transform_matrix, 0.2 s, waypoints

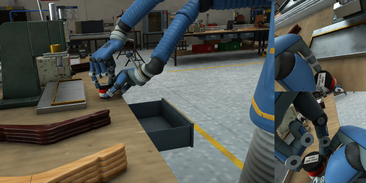R 860 137 205, 63 45 -63, 58 -82 0, 26, tips 27 40 198, 27 113 199, 11 72 102, -18 68 90. L 871 141 265, -1 0 -100, -28 -96 0, 32, tips 26 -37 198, 27 -117 200, 11 -72 101, -18 -69 90. Camera 87 1095 563, 50 -82 -28, -86 -51 -5
right matrix: 0.516 0.576 0.633 0.860 0.362 -0.817 0.449 0.137 0.776 -0.003 -0.631 0.205; gripper: 0.026; thumb: 0.027 0.040 0.198; index: 0.027 0.113 0.199; middle: 0.011 0.072 0.102; ring: -0.018 0.068 0.090
left matrix: 0.961 -0.276 -0.015 0.871 -0.276 -0.961 -0.001 0.141 -0.014 0.005 -1.000 0.265; gripper: 0.032; thumb: 0.026 -0.037 0.198; index: 0.027 -0.117 0.200; middle: 0.011 -0.072 0.101; ring: -0.018 -0.069 0.090

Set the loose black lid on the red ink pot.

right matrix: 0.518 0.574 0.635 0.859 0.363 -0.819 0.444 0.137 0.774 0.000 -0.633 0.205; gripper: 0.011; thumb: 0.029 0.070 0.189; index: 0.031 0.084 0.192
left matrix: 0.960 -0.278 0.000 0.873 -0.278 -0.960 0.003 0.141 -0.001 -0.003 -1.000 0.252; gripper: 0.016; thumb: 0.027 -0.046 0.196; index: 0.028 -0.107 0.198; middle: 0.011 -0.071 0.102
